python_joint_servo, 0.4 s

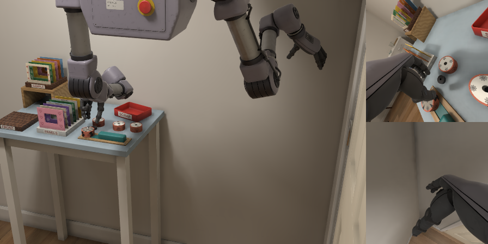R joints 13 19 106 -10 -91 91, 536 -443 341, 46 15 -87, 13 -99 -10, 96, tips 15 -12 123, 26 105 124, 5 106 125, -16 106 122, -40 102 103. L joints -3 0 77 -42 -75 75, 359 378 61, -22 10 -97, -37 -93 -1, 45, tips 15 -17 125, 23 -77 125, 5 -77 125, -11 -40 66, -27 -38 59. Torso joints 781. Base. Camera -1211 -495 816, 88 27 -40, 29 -96 1
right.servo_j([0.235, 0.328, 1.855, -0.177, -1.592, 1.589])
right.gripper.move(0.096)
right.move_thumb(0.015, -0.012, 0.123)
right.move_index(0.026, 0.105, 0.124)
right.move_middle(0.005, 0.106, 0.125)
right.move_ring(-0.016, 0.106, 0.122)
right.move_little(-0.040, 0.102, 0.103)
left.servo_j([-0.058, -0.008, 1.346, -0.730, -1.311, 1.312])
left.gripper.move(0.045)
left.move_thumb(0.015, -0.017, 0.125)
left.move_index(0.023, -0.077, 0.125)
left.move_middle(0.005, -0.077, 0.125)
left.move_ring(-0.011, -0.040, 0.066)
left.move_little(-0.027, -0.038, 0.059)
torso.move(0.781)
base.move(0.000, 0.000, 0.000)

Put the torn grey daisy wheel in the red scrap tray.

right.servo_j([0.234, 0.328, 1.856, -0.177, -1.592, 1.589])
left.servo_j([-0.215, -0.076, 1.375, -1.104, -1.056, 0.783])
left.gripper.move(0.053)
left.move_thumb(0.015, -0.012, 0.125)
left.move_index(0.023, -0.082, 0.125)
left.move_middle(0.005, -0.082, 0.125)
